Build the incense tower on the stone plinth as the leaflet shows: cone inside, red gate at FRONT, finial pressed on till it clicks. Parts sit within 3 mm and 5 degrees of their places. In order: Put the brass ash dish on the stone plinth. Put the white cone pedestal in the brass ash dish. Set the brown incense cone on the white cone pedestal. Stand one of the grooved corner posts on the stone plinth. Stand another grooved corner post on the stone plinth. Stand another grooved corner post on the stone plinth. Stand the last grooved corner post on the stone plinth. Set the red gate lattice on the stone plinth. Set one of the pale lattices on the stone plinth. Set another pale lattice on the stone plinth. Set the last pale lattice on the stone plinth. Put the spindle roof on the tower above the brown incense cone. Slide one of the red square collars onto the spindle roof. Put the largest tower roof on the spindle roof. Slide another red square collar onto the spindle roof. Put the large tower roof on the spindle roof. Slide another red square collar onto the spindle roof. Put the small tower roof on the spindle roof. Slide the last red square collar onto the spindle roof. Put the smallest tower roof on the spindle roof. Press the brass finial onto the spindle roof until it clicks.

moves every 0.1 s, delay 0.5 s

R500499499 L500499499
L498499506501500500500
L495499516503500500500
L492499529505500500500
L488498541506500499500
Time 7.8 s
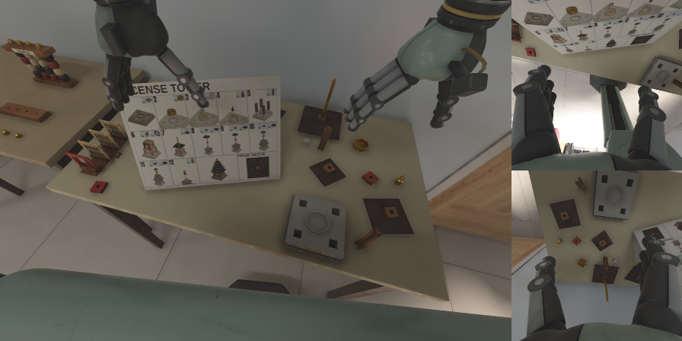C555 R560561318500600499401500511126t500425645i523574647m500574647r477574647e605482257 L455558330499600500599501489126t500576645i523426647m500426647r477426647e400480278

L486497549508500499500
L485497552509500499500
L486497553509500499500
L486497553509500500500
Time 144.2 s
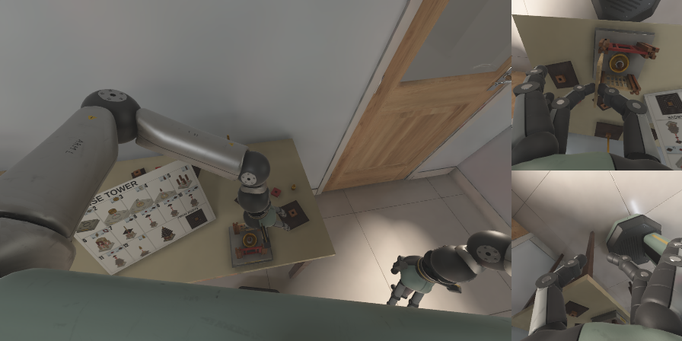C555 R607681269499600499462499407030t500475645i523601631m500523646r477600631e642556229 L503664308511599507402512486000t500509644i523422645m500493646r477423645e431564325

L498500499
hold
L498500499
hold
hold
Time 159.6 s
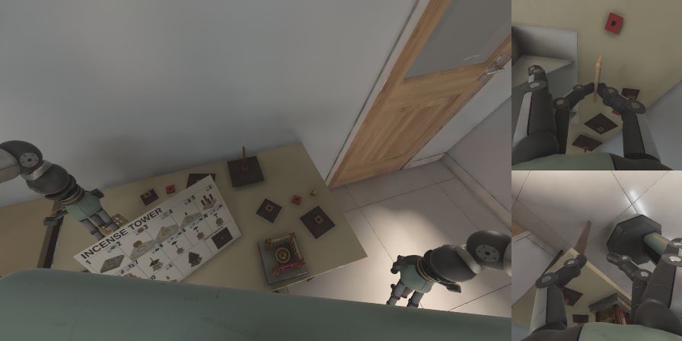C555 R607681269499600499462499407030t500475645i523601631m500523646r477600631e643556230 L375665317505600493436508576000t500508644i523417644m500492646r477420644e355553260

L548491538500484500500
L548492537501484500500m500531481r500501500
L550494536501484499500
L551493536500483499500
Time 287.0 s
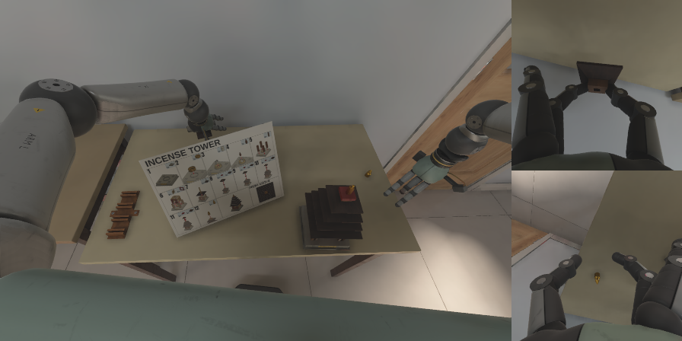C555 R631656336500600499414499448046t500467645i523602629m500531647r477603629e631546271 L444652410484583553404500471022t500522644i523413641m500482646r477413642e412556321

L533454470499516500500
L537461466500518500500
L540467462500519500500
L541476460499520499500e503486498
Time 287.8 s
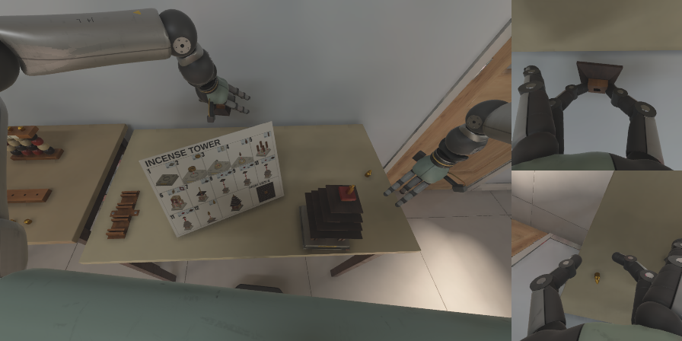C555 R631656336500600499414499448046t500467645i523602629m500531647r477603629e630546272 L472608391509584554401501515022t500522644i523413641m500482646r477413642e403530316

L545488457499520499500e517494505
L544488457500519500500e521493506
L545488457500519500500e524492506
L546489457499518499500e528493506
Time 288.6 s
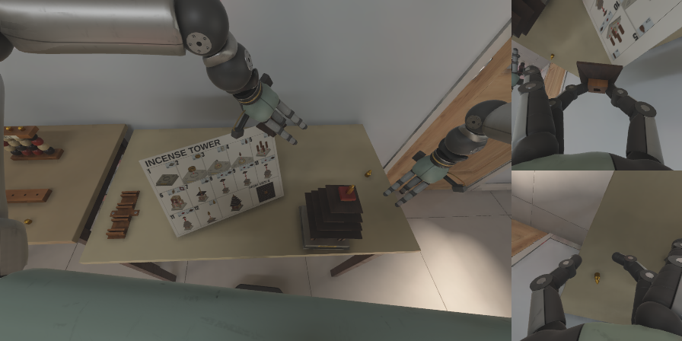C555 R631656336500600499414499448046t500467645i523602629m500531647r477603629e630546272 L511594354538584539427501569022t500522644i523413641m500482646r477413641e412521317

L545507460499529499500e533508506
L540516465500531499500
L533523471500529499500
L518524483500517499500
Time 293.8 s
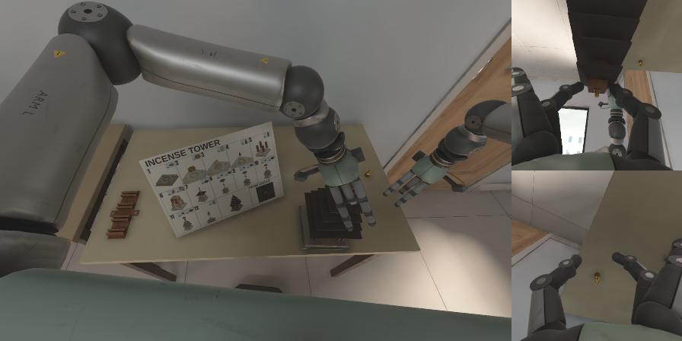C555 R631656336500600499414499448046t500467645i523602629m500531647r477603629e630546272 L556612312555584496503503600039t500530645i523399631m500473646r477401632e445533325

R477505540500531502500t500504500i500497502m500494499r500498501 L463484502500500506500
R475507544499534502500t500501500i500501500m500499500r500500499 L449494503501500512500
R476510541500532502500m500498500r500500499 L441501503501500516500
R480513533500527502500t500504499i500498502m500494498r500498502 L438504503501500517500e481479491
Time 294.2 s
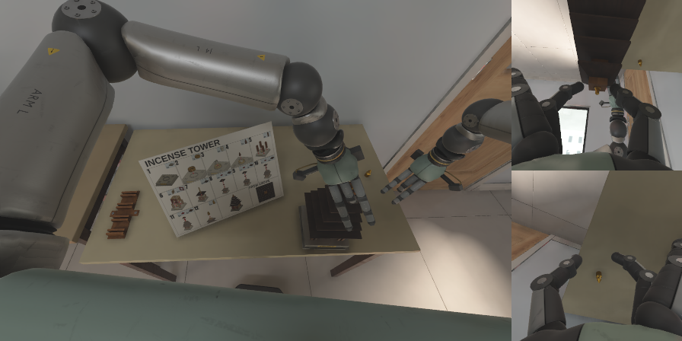C555 R630656339499600499411499455043t500469645i523602629m500529647r477603629e628547274 L555609313555584496503503600039t500530645i523398629m500473646r477401633e443531325

R487516521500519501500t500501500i500501500m500499500r500501500 L437505502501500518500
R493517509501508500500m500501500 L438505502501500518500
R499513500 L439504502501500517500
R500505498 L442504503501500517500e488487492
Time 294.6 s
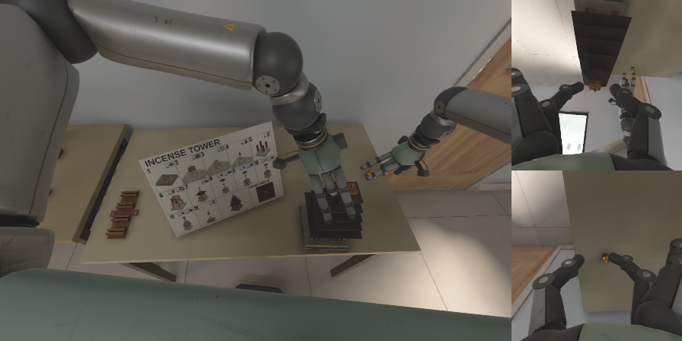C555 R621659356496600499400496497035t500472645i523601630m500525646r477601631e616554290 L539603314546589497503502600039t500530645i523398629m500473646r477402633e433523322

Rm500501501 L449504502501500515500e492488493
R499498498 L463503501501501511500
L477502501500500507500
L491501500500500503500
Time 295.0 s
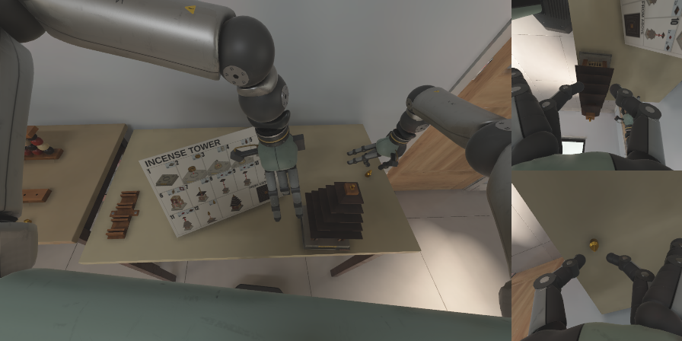C555 R615667366494600499404494526032t500473644i523602630m500523646r477602630e600563300 L512605316523597498502501600039t500530645i523398629m500473646r477402633e425515318

hold
hold
hold
hold
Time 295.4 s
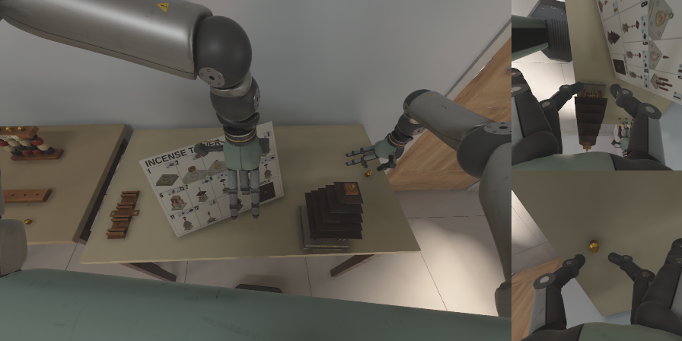C555 R616669366494600500403494525035t500473644i523603629m500525647r477602629e599565301 L491607318503600500503500600039t500530645i523398629m500473646r477402633e419511316

R498498497
R498498496
hold
hold
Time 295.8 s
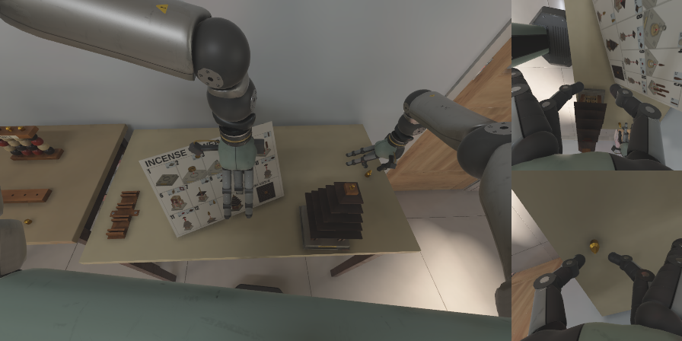C555 R616669366494600500403494525035t500473644i523603629m500525647r477602629e599565300 L489607318500600500503500600039t500530645i523398629m500473646r477402633e419510315

R498498497
hold
R499499498t500501501m500498500
R499506498t500504501m500494500
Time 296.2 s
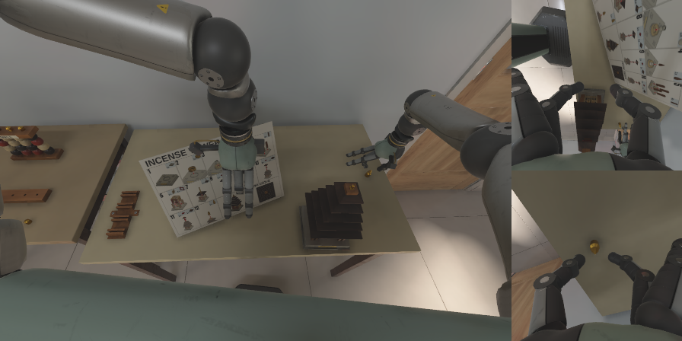C555 R616669366494600500403494525035t500473644i523603629m500525647r477602629e600564300 L489607318500600500503500600039t500530645i523398629m500473646r477402633e420510315

R499514497
R498516497t500505500m500494500
R498513498t500506500m500494500
R498507498t500506500m500494500
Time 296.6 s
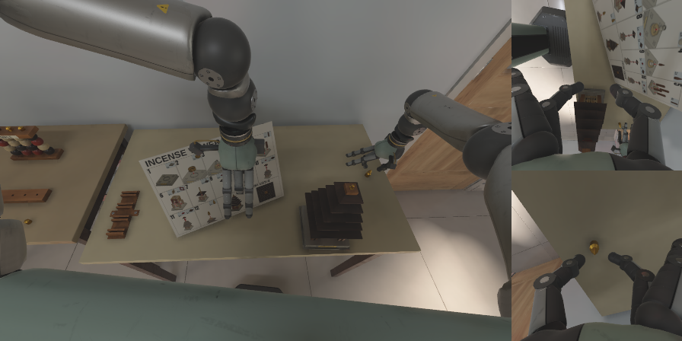C555 R615668366494600500403494525035t500473644i523603629m500525647r477602629e600564300 L489607318500600500503500600039t500530645i523398629m500473646r477402633e420510315

R498501498t500506500m500494500
Rt500506500m500494500
Rt500506500m500494500
Rt500506500m500494500
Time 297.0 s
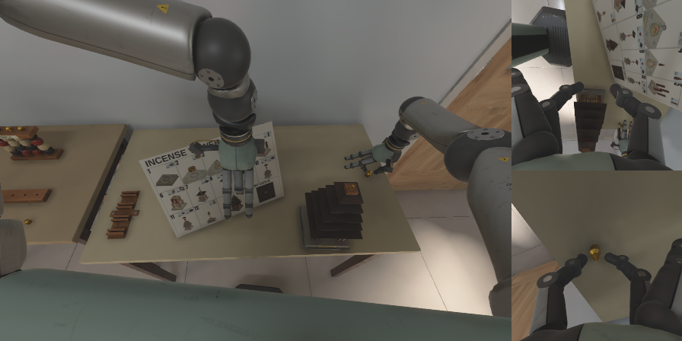C555 R615674366494600500403494525025t500477645i523603629m500519647r477602629e596569301 L489607318500600500503500600039t500530645i523398629m500473646r477402633e420510315

Rt500502499m500498499
Rt500506497i500498502m500491495r500499501
Rt500510495i500494505m500484492r500496503
Rt500513494m500479490r500493506
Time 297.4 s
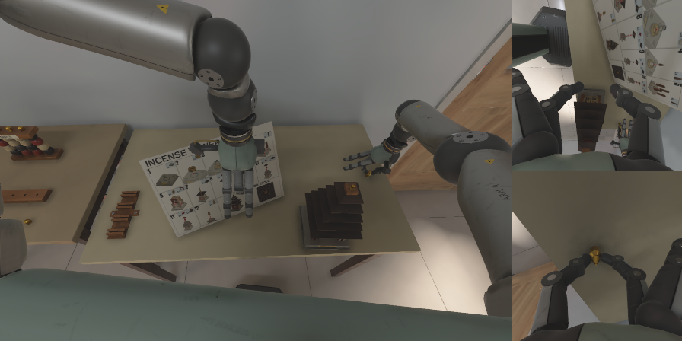C555 R616676366494600500403494525012t500483645i523603629m500513647r477602629e593571302 L489607318500600500503500600039t500530645i523398629m500473646r477402633e420510315

Ri500494505m500481491r500493506
Ri500494505m500481491r500494505
Ri500494505r500493505
R499496497i500493505r500494504
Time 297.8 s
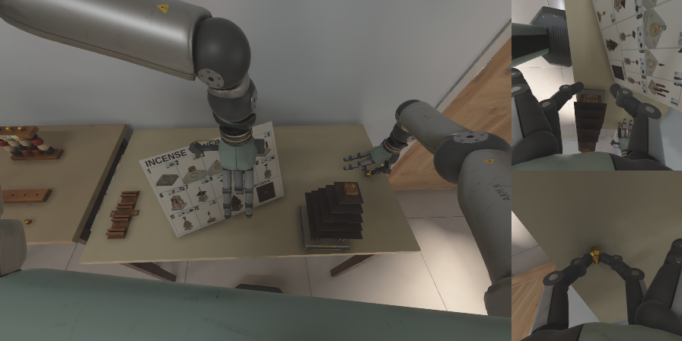C555 R615676366494600500403494525009t500485645i523602630m500511647r477602630e593571302 L489607318500600500503500600039t500530645i523398629m500473646r477402633e420510315

R499486497
R498472497r500496503
R498456497i500497502r500495503
R498444496 L499499498
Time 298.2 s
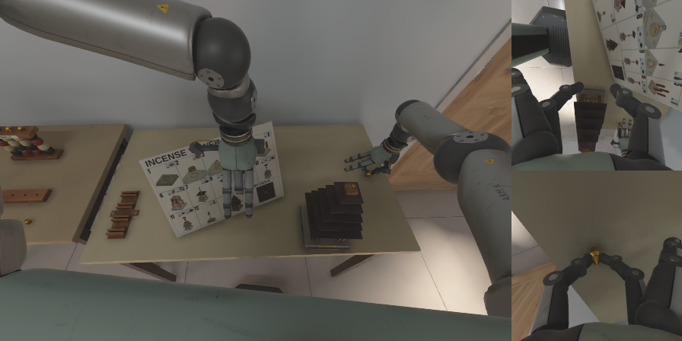C555 R615676366494600500403494525007t500486645i523595636m500510646r477595636e593571302 L489607318500600500503500600039t500530645i523398629m500473646r477402633e420510315

R493440492500499500500i500497502r500499500e526460487
R486442486499497500500i500499501r500499500
R478447478499494500500r500498501e524463482
R470454471500492500500i500501499r500496502e522462478
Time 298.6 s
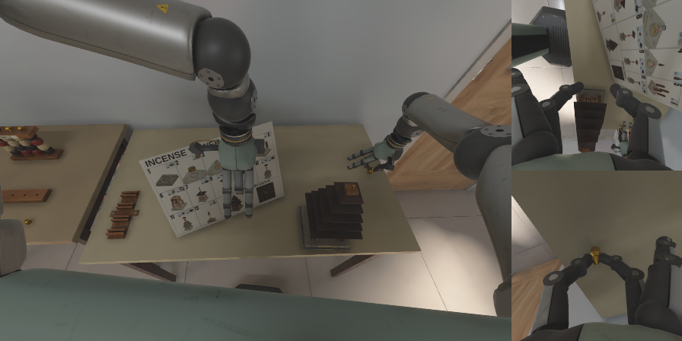C555 R615668366494600500403494525007t500486645i523589640m500510646r477589640e598566300 L489607318500600500503500600039t500530645i523398629m500473646r477402633e420510315

R464460464500491500500i500501499r500495502e520468477
R462466462499491501500e514472480
R461466462499490501500r500497501e510472482
R461468462499490500500r500497501e505472485
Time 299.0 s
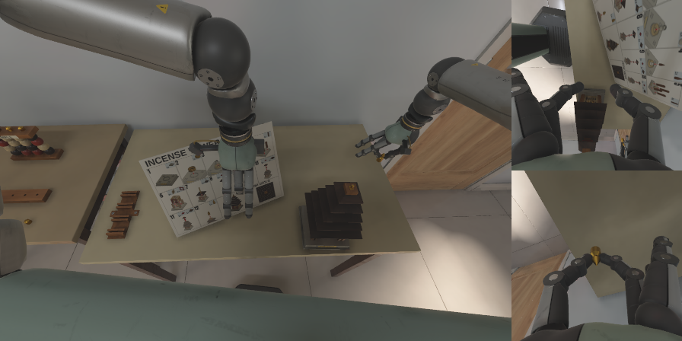C555 R612643363495600501403495522007t500486645i523587641m500510646r477585642e612549293 L489607318500600500503500600039t500530645i523398629m500473646r477402633e419510315

R461468463499490500500e503475487
R460467463499490500500e500474489
R460467462499490501500e498475490
R461467463500490501500e495473491
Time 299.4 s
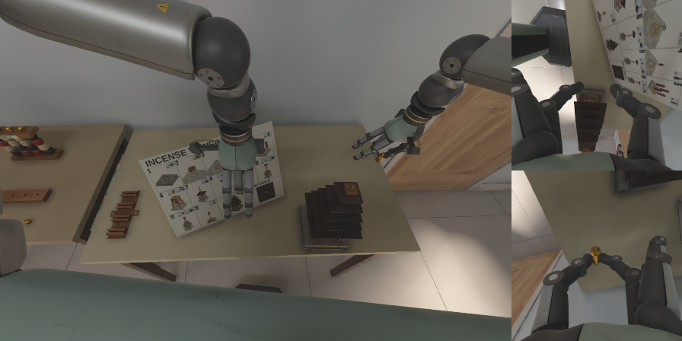C555 R597626348495600501401495509007t500486645i523584643m500510646r477580644e622534282 L489607318500600500503500600039t500530645i523398629m500473646r477402633e419510315

R461467463500490500500e492472492
R461468462499489500500e490473494
R464475465499490500500e488473495
R469483471499492501500e489478497
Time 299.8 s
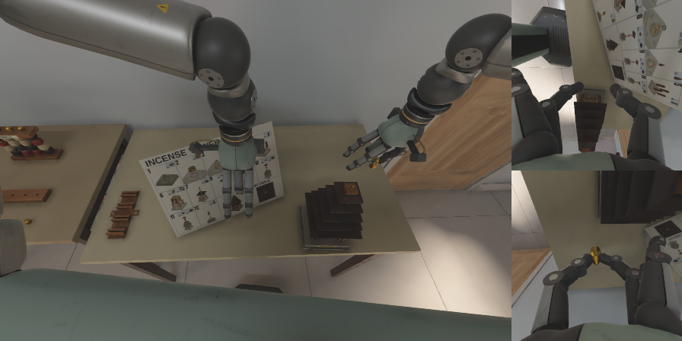C555 R581612333495600500400495494007t500486645i523584643m500510646r477578645e625523274 L489607318500600500503500600039t500530645i523398629m500473646r477402633e419510315

R481498482
R492510494
R498510499
R500504500
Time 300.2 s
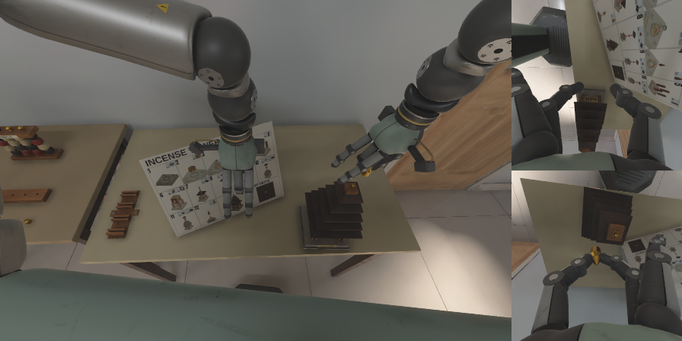C555 R565598317495600500402496479007t500486645i523584643m500510646r477578645e623511269 L489607318500600500503500600039t500530645i523398629m500473646r477402633e420510316

R500500499500499500500
hold
hold
hold
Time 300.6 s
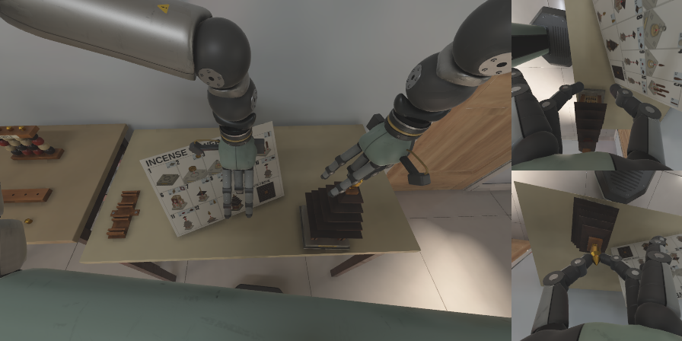C555 R558599311495600499404495474007t500486645i523584643m500510646r477578645e620506269 L489607318500600500503500600039t500530645i523398629m500473646r477402633e420510316

hold
R499500500
R499500501
hold
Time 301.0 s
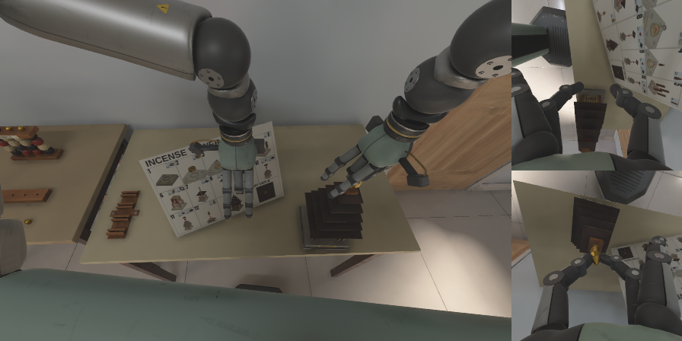C555 R558599311495600499404495473007t500486645i523584643m500510646r477578645e620507270 L489607318500600500503500600039t500530645i523398629m500473646r477402633e420510316

hold
R499501499
R499502499
R499502499
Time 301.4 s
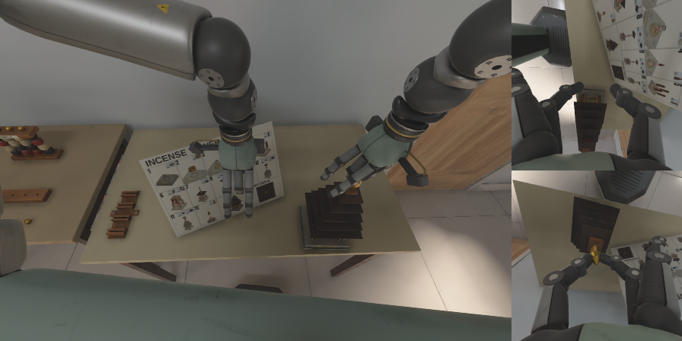C555 R558600312495600499404495473007t500486645i523584643m500510646r477578645e620507270 L489607318500600500503500600039t500530645i523398629m500473646r477402633e420510316

R499502499
R499502498
R499502498
R500501499
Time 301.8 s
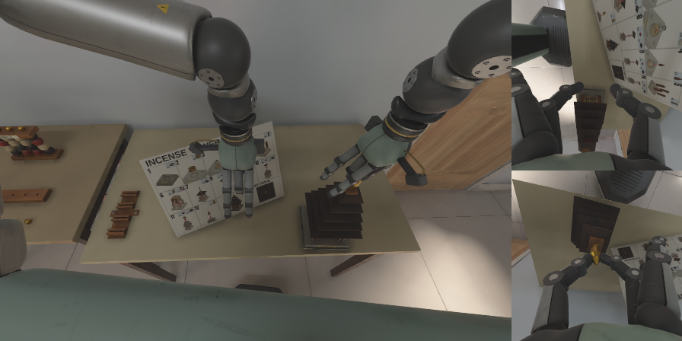C555 R558600312495600499404495473007t500486645i523584643m500510646r477578645e620507270 L489607318500600500503500600039t500530645i523398629m500473646r477402633e420510316

R500501499
hold
hold
R499499499
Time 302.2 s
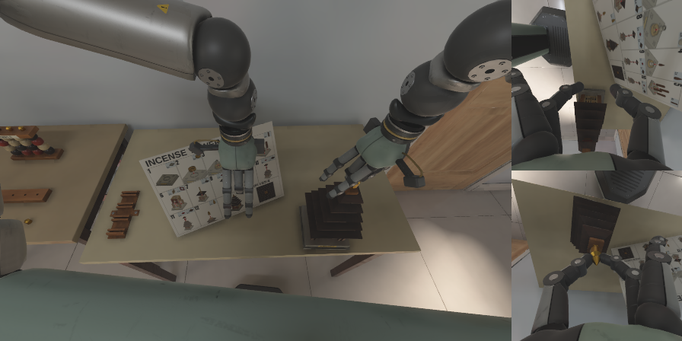C555 R558601312495600499404495473007t500486645i523584643m500510646r477578645e620508271 L489607318500600500503500600039t500530645i523398629m500473646r477402633e420510316

hold
Rt500515493i500506496m500477488r500501500
R499501499t500524487m500465477r500503499
R499503499t500528484m500459471r500502500
R499504499t500528484r500499500
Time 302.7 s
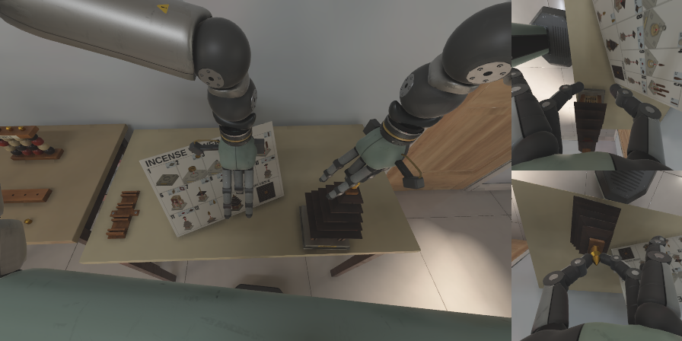C555 R559602312495600499404495473007t500486645i523584643m500510646r477578645e620508271 L489607318500600500503500600039t500530645i523398629m500473646r477402633e420510316

R499504499i500504498m500459470
R499504499
R500504499
R500505498
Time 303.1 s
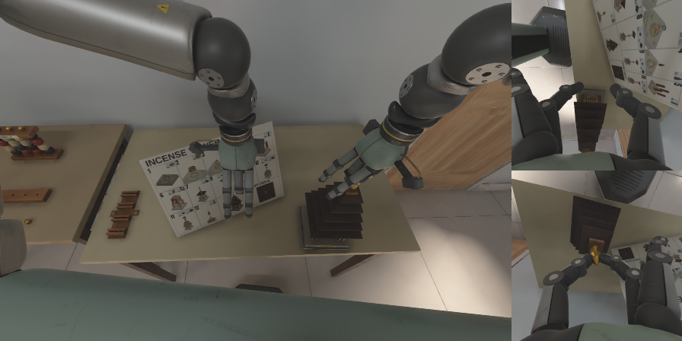C555 R558603312495600499404494473006t500487644i523585642m500510646r477579644e620508271 L489607318500600500503500600039t500530645i523398629m500473646r477402633e420510316

R500507499i500499500m500459471
R500507499
Ri500498501
Ri500495503m500459470
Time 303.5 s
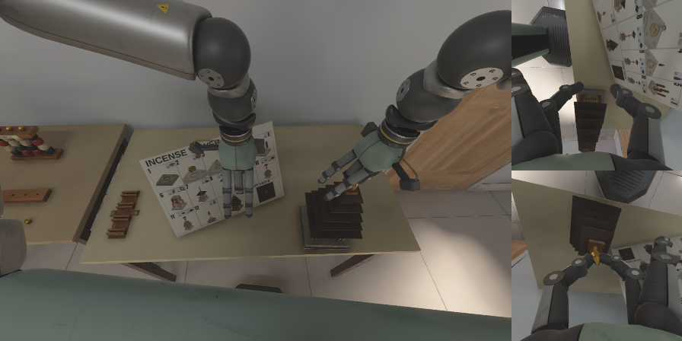C555 R558604312494600499404494473005t500487644i523588641m500510646r477578645e620509272 L489607318500600500503500600039t500530645i523398629m500473646r477402633e420510316

hold
R500506499500500499500
R500504499
R500502498
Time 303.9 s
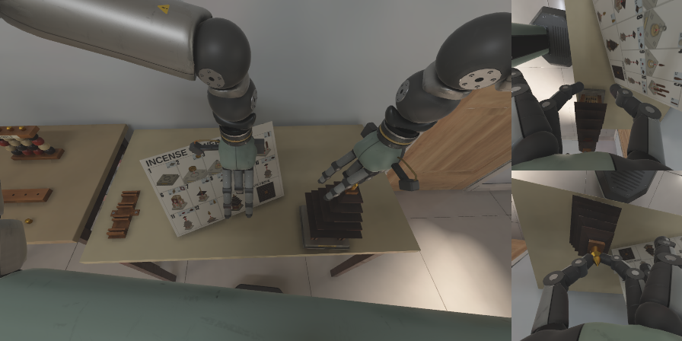C555 R558605313494600500404494473005t500488643i523587641m500510646r477578645e620510273 L489608318500600500503500600039t500530645i523398629m500473646r477402633e420510316

R500501499
R500499499
hold
R499498498
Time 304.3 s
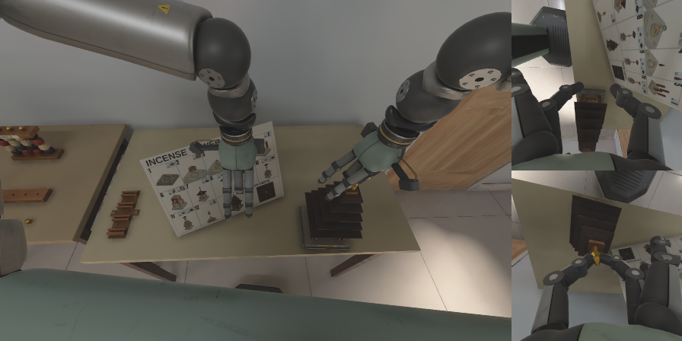C555 R558605313494600500404494473005t500488643i523583643m500510646r477578645e620510273 L489608318500600500503500600039t500530645i523398629m500473646r477402633e420511316

hold
hold
Rt500521489m500467480
Rt500507497m500488495
Rt500499500m500500501
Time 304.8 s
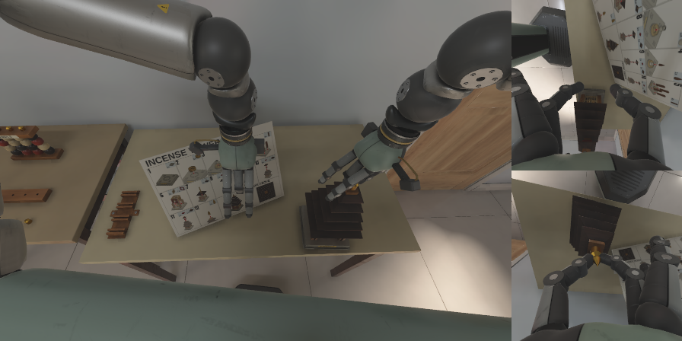C555 R558604312495600499404495473005t500488643i523582644m500510646r477578645e620510272 L489607318500600500503500600039t500530645i523398629m500473646r477402633e420510316

Rm500501500
hold
Rt500500499m500501499
Rt500498499i500501499m500503499r500502499
R499499499t500494500i500507495m500507500r500509496
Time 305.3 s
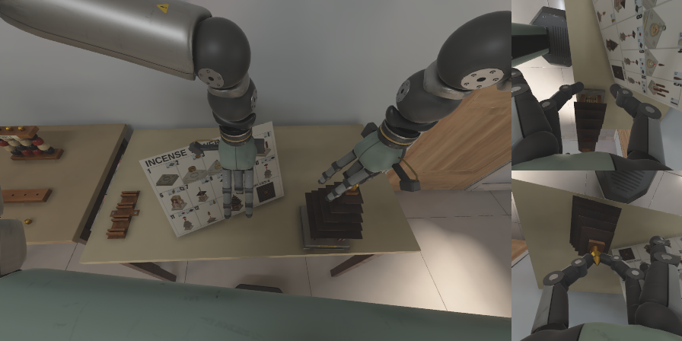C555 R558604312495600499404495473006t500486644i523582644m500511646r477578645e620509272 L489607318500600500503500600039t500530645i523398629m500473646r477402633e420510316

Rt500493500i500512493m500508500r500516491
Rt500495501i500513491m500505501
R499497499t500498501i500513491r500513491
R499489499t500500501i500510492r500509493
R499479499r500507495e497489494
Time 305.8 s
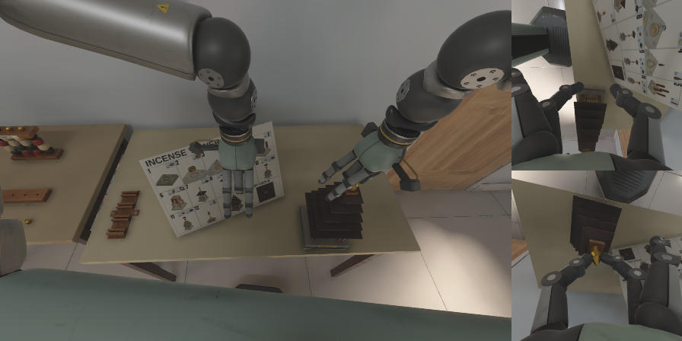C555 R558604312495600499404495473012t500484644i523583643m500513646r477578644e620509272 L489607318500600500503500600039t500530645i523398629m500473646r477402633e420510316

R499469499t500501500r500505497e497485490
R503465500i500502498r500503498e498486488
R522479507i500503497r500502498e506496487
R542499514500500499500
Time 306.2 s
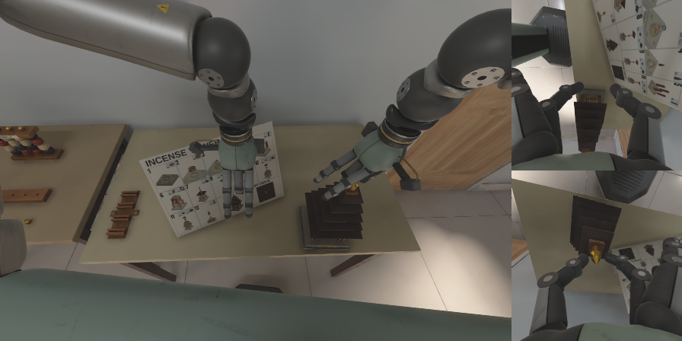C555 R558603312495600499404495473024t500478645i523597634m500520647r477595635e620509272 L489607318500600500503500600039t500530645i523398629m500473646r477402633e420510316

R554514518
R556522519500500499500i500504497
R556525519500501498500e511517496
R554524518i500503497r500501500e507513498
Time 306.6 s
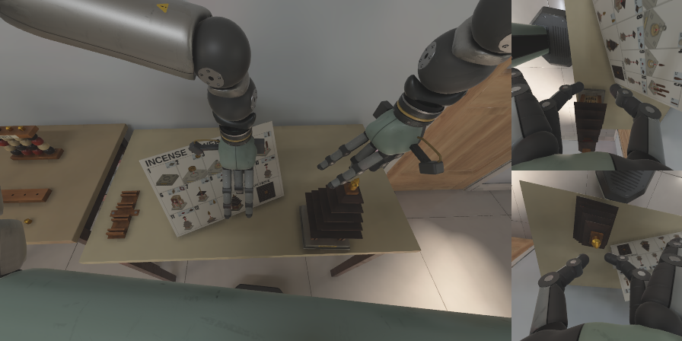C555 R560590313495600500404495473023t500479645i523600631m500520647r477601631e620504267 L489607318500600500503500600039t500530645i523398629m500473646r477402633e420510316

R553523518501500498500i500501499
R554524518501500497500
R555525519
R554526519501500498500
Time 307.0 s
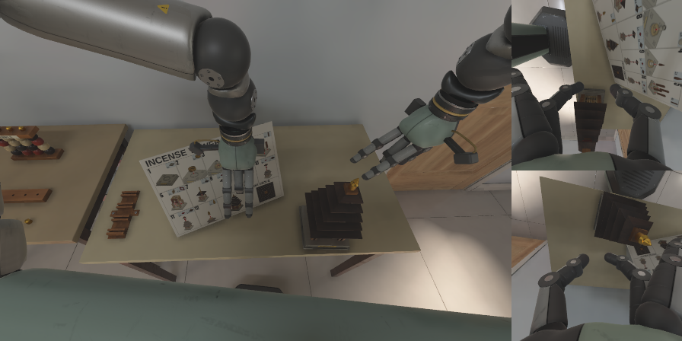C555 R583598321495600499404495473023t500479645i523601630m500520647r477602629e626510262 L489608318500600500503500600039t500530645i523398629m500473646r477402633e419510316

R549532518501500498500
R542539515e500526517
R529546511501500498500e501534517
R518551506e501536514
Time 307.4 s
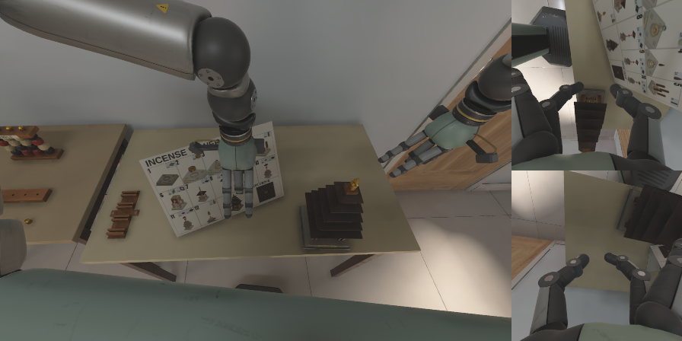C555 R607608329498600499404497474023t500479645i523603629m500519647r477603629e630517261 L489607318500600500503500600039t500530645i523398629m500473646r477402633e419510316

R507542502e500529510
R500527500e500522506
R498513499
hold
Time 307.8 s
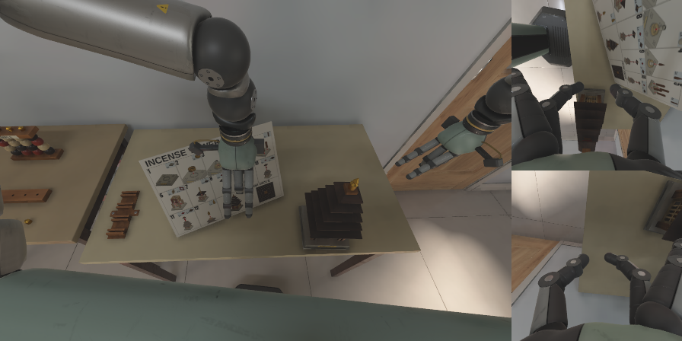C555 R628624336499600499403498474023t500479645i523603629m500519647r477603629e631525265 L489607318500600500503500600039t500530645i523398629m500473646r477402633e419510316

R498499499
hold
hold
hold
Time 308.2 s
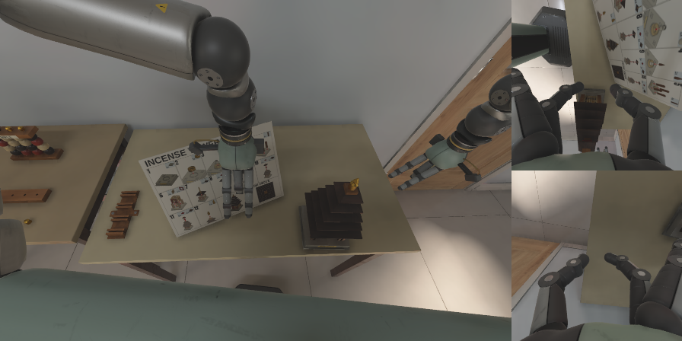C555 R631640336500600499403499474023t500479645i523603629m500519647r477603629e631537269 L489607318500600500503500600039t500530645i523398629m500473646r477402633e419510315

hold
hold
hold
hold
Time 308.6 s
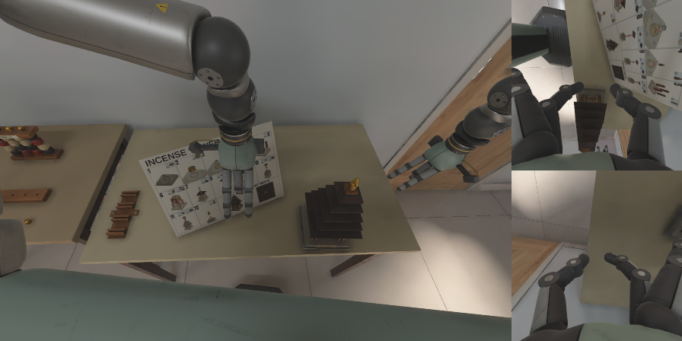C555 R631640337500600499403500474023t500479645i523603629m500519647r477603629e632538269 L489607318500600500503500600039t500530645i523398629m500473646r477402633e419510315

hold
hold
hold
hold
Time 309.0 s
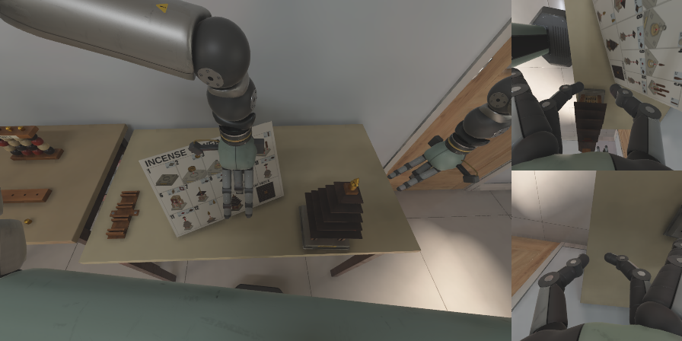C555 R631640337500600499403500474023t500479645i523603629m500519647r477603629e632538269 L489607318500600500503500600039t500530645i523398629m500473646r477402633e419510315

hold
hold
hold
hold
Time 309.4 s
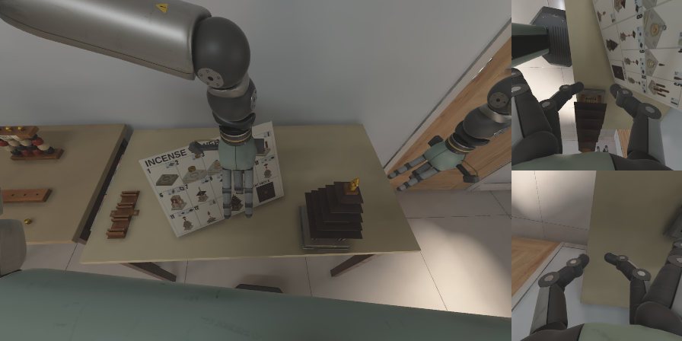C555 R631640337500600499403500474023t500479645i523603629m500519647r477603629e632538269 L489607318500600500503500600039t500530645i523398629m500473646r477402633e419510315

done
